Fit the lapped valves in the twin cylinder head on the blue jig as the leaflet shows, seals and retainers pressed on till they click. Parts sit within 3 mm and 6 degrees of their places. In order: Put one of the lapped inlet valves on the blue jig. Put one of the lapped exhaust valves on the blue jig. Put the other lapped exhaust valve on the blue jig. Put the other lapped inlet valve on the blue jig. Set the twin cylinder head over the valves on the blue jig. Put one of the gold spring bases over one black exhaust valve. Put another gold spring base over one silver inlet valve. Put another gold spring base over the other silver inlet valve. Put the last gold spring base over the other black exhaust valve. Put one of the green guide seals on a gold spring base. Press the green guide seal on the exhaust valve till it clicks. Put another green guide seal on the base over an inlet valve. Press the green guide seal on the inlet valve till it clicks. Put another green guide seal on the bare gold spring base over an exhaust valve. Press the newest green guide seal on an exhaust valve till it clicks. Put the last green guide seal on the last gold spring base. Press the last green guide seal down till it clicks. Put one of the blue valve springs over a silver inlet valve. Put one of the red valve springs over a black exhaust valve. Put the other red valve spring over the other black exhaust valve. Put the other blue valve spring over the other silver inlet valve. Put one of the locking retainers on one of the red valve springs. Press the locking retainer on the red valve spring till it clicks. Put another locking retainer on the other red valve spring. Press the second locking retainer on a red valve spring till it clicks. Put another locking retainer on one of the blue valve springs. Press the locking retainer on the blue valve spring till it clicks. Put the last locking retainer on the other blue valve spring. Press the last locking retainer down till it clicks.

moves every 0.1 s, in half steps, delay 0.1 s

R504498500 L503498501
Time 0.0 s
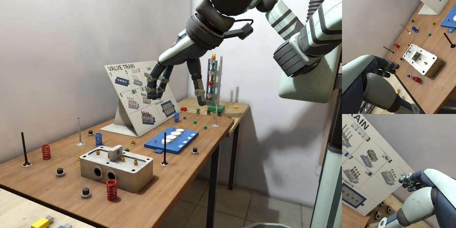C516 R514508542500600501417500555081t513490603i518589604m503590605r489590602e601452541 L503525365500600499584499446080t513510603i518411604m503411605r489410602e588471371

R506500495500490500500t500503501i500497501m500496500r500496500 L501492517500508500500t500497501i500503501m500504500r500504500
R509502487500476500500t500507501i500493501m500493500r500493500 L499484540500518500500t500493501i500507501m500507500r500507500
R512502483501466502500t500510501i500490501m500490500r500490500 L496476566500528500500t500490501i500510501m500510500r500510500
R514502482499462503500t500511500i500489500m500489500r500489500 L493470580500534500500t500489500i500511500m500511500r500511500
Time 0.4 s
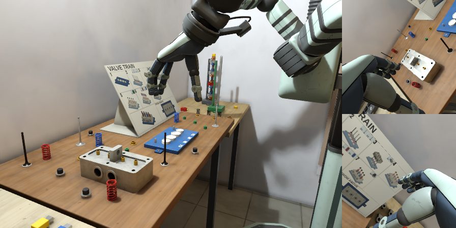C516 R515508539500600501409500542074t513496605i518582606m503583605r490583602e604451545 L502522373500600499577499436074t513504605i518418606m503417605r490417602e586469372

R513502481498460501500t500511500i500490500m500489500r500489500 L492470587500538500500t500489500i500510500m500511500r500511500
R512502479500460500500t500511500i500489500m500488500r500489500 L492470587501538502500t500489500i500511500m500512500r500511500
R511504477500460500500t500511500i500489500m500488500r500489500 L492470586501538502500t500489500i500511500m500512500r500511500
R512502479500462500500t500512500i500489500m500488500r500489500 L492468586500538500500t500488500i500511500m500512500r500512500
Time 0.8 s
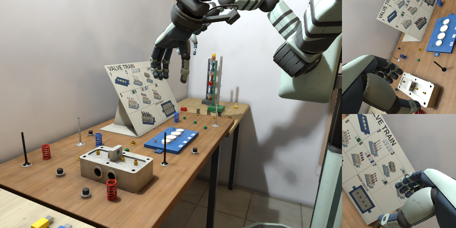C516 R517509535500600501402500517051t513507605i518571606m503571605r490571602e607451551 L500517389500600499559500420051t513493605i518429606m503429605r490428602e582466375

R513502481500462500500t500507500i500498500m500499500r500495500 L492468587500538500500t500493500i500502500m500501500r500506500
R513502481498462501500t502523495i500489498m500495498r500495500 L492468587502538499500t501477495i500511498m500505499r500505500e463468535
R513504481498462501500t500499500i500497500m500498500r500498500 L492468587502538499500t500501500i500503500m500502500r500501500e470454549
R513502481500460500500t500499500m500496500r500498500 L492470586500538500500t500501500m500504500r500502500e473446559
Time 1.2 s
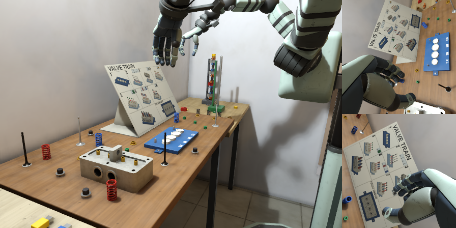C516 R519510531500600500401500489026t513523603i518561605m503564604r490563602e610452556 L497510408500600500534499406026t513477603i518439605m503436605r490437602e575460381

R513502481500460500500t500506499i500495499m500497500r500499500 L492470586501538502500e468452564
R512504479500462500500t500498500i500501500m500499500 L492470586503538501500e459464563
R512504479500462500500 L494472578502536499500e455478559
R510502480500462500500 L496476566500530500500e450488550
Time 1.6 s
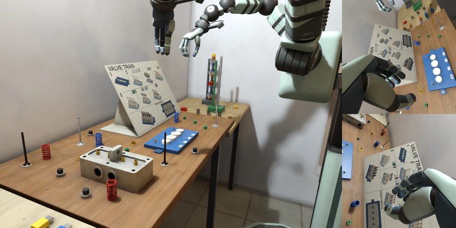C516 R521511526500600501408500461023t513523603i518558605m503560605r490562602e610453559 L495504426500600500507499400030t513482604i518439606m503439605r490439602e568449394

R512502479498462501500 L498482543501520502500e461498534
R512504479498462501500 L502490519
R515502480500462500500
R514502478500462500500
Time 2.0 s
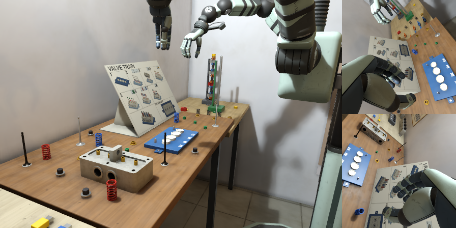C516 R523512521500600500425500434030t513518604i518561605m503561605r490562602e608456561 L494501434500600499495499400030t513482604i518439606m503439605r490439602e562448402

R512502479500462500500
R511504481500462500500
R509502487500472500500
hold
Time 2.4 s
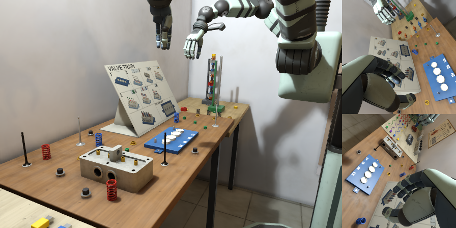C516 R524513517500600500445500417030t513518604i518561605m503561605r490562602e606457560 L494501434500600500495500400030t513482604i518439606m503439605r490439602e561448402

hold
L504498500
hold
hold
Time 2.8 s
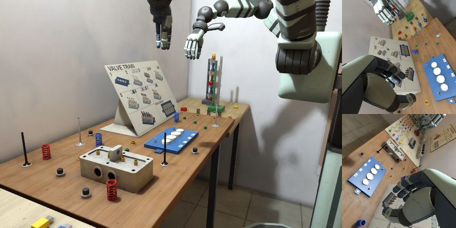C516 R525513517500600500445500416030t513518604i518561605m503561605r490562602e606457560 L494501434500600500495500400030t513482604i518439606m503439605r490439602e562448402

R505498502 L505498502
hold
hold
hold
hold
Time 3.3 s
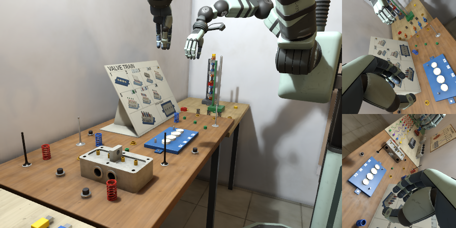C516 R525513517500600500445500416030t513518604i518561605m503561605r490562602e606457560 L494501434500600500495500400030t513482604i518439606m503439605r490439602e562448402

Li500499500
Lt500504501i500495501m500504498r500501499
Lt500513502i498485502m500517487r500513493
Lt500522501i496477500m501523473r501523480
Lt500524498i495478497m502520466r502525464
Li497486496m501508473r502515462
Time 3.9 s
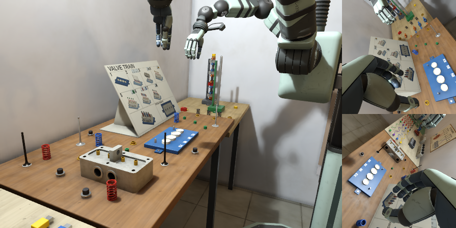C516 R525513517500600500445500416030t513518604i518561605m503561605r490562602e606457560 L494501434500600500495500400041t513494606i516425607m504455593r490451595e562448402

Lm501501484r501505473
Lm500500492
hold
hold
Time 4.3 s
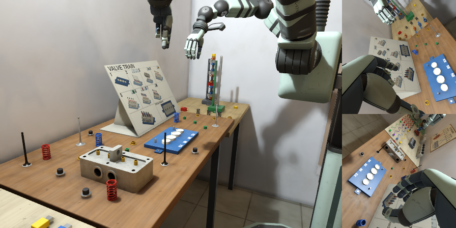C516 R525513517500600500445500416030t513518604i518561605m503561605r490562602e606457560 L494501434500600500495500400060t513510603i513412604m505463565r492466557e562448402

Lm500500499
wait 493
L504498498
L503498492504496500500
L504500485506492499500
L505502478508488498500
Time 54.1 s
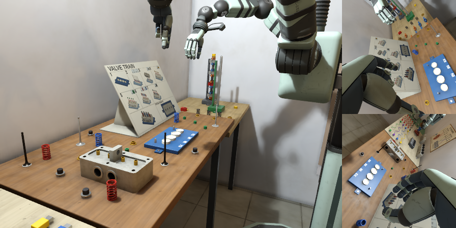C516 R525513517500600500445500416030t513518604i518561605m503561605r490562602e606457560 L494501433500600502497502400060t512510603i513411603m505463563r492466556e562448400

L505504473512484497500
L503506470516480497500
L504510467518478496500
L505516464520476495500
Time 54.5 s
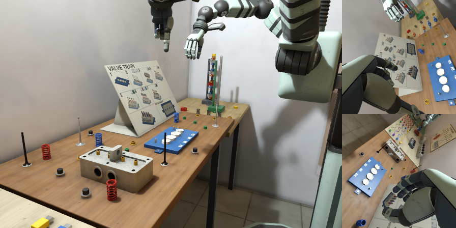C516 R525513517500600500445500416030t513518604i518561605m503561605r490562602e606457560 L494503427502599512510511401060t512510603i513411603m505463563r492466556e566452393

L504522465523476493500
L504528467526474490500
L504536471528474489500e518550445
L506542480531474486500e517558446
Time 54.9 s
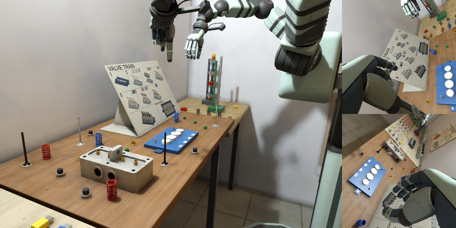C516 R525513517500600500445500416030t513518604i518561605m503561605r490562602e606457560 L495507421504596527526525407060t512510603i513411603m505463563r492466556e568458385

L506548489532476483500e509564449
L504554500533478480500e505570454
L503556516534480478500e499574461
L502560532533484476500e491578467
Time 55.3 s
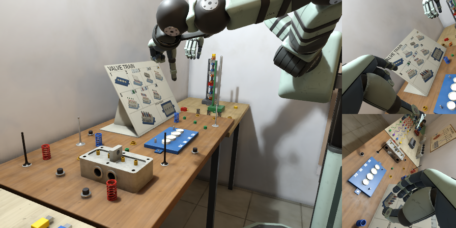C516 R525513517500600500445500416030t513518604i518561605m503561605r490562602e606457560 L495517419508586550546541422060t512510603i513411603m505463563r492466556e572471374

L502560547533488476500e485580474
L503556563532492474500e478580482
L505550577528498471500e469580490
L510544592525504473500e462572500
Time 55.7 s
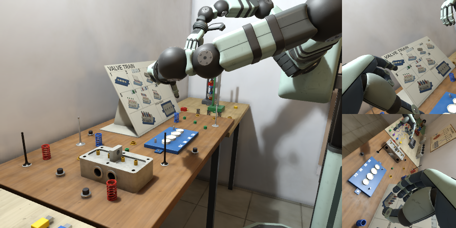C516 R525513517500600500445500416030t513518604i518561605m503561605r490562602e606457560 L496530429517569571562548438060t512510603i513411603m505463563r492466556e569488368

L513536604520506473500e454570506
L520528612517510474500e450558515
Re497502499 L527518618513514476500e445548524
L534512619507516477500e445538528
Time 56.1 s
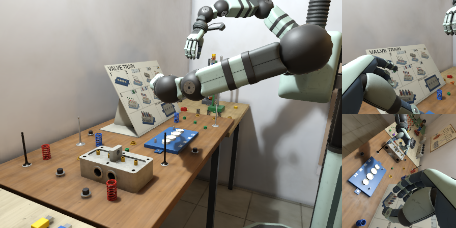C516 R525513517500600500445500416030t513518604i518561605m503561605r490562602e606457560 L498538451533551579569544442060t512510603i513411603m505463563r492466556e560502370

L537504617502518481500
L545502609497520484500
L548498601494520487500
Re496500497 L551496591489520492500e447492543
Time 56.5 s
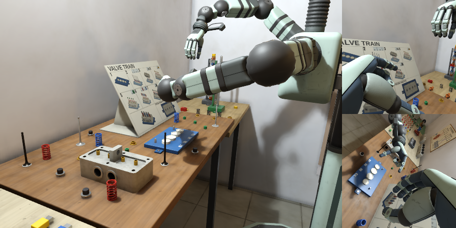C516 R525513517500600500445500416030t513518604i518561605m503561605r490562602e606458560 L506540476551543574566535434060t512510603i513411603m505463563r492466556e548508377

L553498579485518496500e450478543
L556496577479518499500e451466547
Re496500500 L553500566476516500500e456460547
L544506548477512502500e468462539
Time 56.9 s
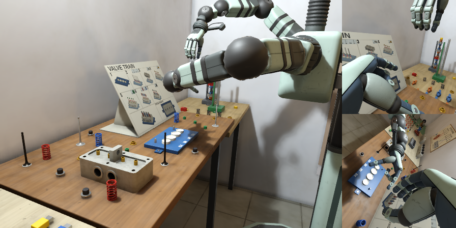C516 R525513517500600500445500416030t513518604i518561605m503561605r490562602e606457560 L517540493562547562558525423060t513510603i513411603m505463563r492466556e538505385

L538504533478510506500e475460536
R504498498 L531504523479508508500e480458534
L526506514480506509500e486454531
L519508509480504509500e490458525
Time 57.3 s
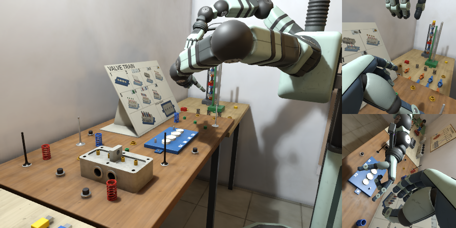C516 R525513517500600500445500416030t513518604i518561605m503561605r490562602e606457560 L525542501565560547551512415060t513510603i513411603m505463563r492466556e532494394

L515506504480502509500e494462520
L511506499482500508500e498462519
L506504499486500509500e499468516
L505504497488500508500
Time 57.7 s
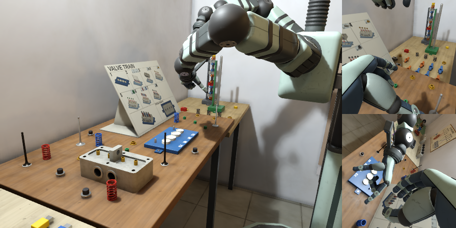C516 R525513517500600500445500416030t513518604i518561605m503561605r490562602e606457560 L527544501562569539549505413060t513510603i513411603m505463563r492466556e532488397

L505504496490498507500e501478511
L503500496494498505500
hold
L502500499498500501500
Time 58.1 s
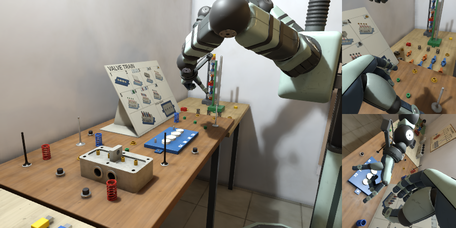C516 R525513517500600500445500416030t513518604i518561605m503561605r490562602e606457560 L528545500558574534550501413060t513510603i513411603m505463563r492466556e532484398

hold
hold
hold
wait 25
L520518510t500496501i499503501
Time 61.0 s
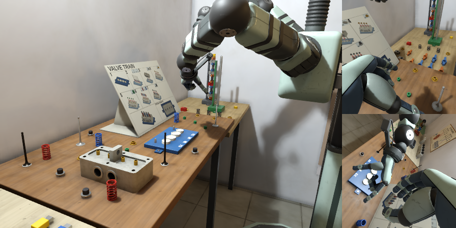C516 R525513517500600500445500416030t513518604i518561605m503561605r490562602e606457560 L527545500558574534550500413060t513510603i513411603m505463563r492466556e532483398

L538540520t500492501i499511502
L553560528t500488501i500514502
L560570534t500488501i500514501
L554564530t500488500i500512500
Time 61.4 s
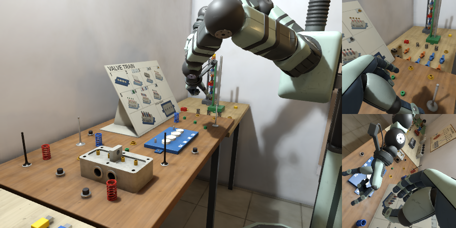C516 R525513517500600500445500416030t513518604i518561605m503561605r490562602e606457560 L534553503558575533550500413048t513503604i512420605m505463563r492466556e529485403

L541548523t500488500i500511500
L523524511t500489500i500511500
L511506504t500489500i500511500
Lt500491500i500505500
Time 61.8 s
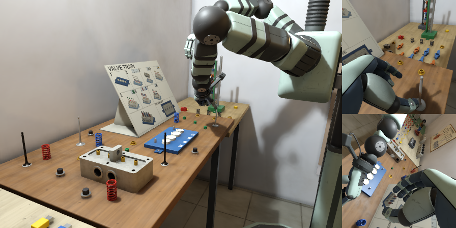C516 R525513517500600500445500416030t513518604i518561605m503561605r490562602e606457560 L542563508558575533550500413027t513489605i513434606m505463563r492466556e524488412

Lt500492500i500506500
Lt501491498i502514497m500500499r500500499
Lt500501500i500503500m500500499
L503500501t500499500m501500500
